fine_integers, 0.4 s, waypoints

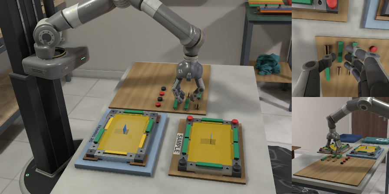R 709 129 62, -6 -2 -100, -96 -28 6, 25, tips 0 -25 176, 30 24 178, 0 23 178, -30 23 178. Camera 1164 -1023 782, -43 75 -50, 88 48 -5
70862,12908,6191,24739,-18494,-518,2485,0,-2493,17594,3034,2355,17826,0,2322,17815,-3034,2315,17802

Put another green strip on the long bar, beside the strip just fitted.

70824,12776,4763,24740,-18497,-519,2555,0,-2509,17590,3034,2317,17815,0,2321,17808,-3034,2282,17794
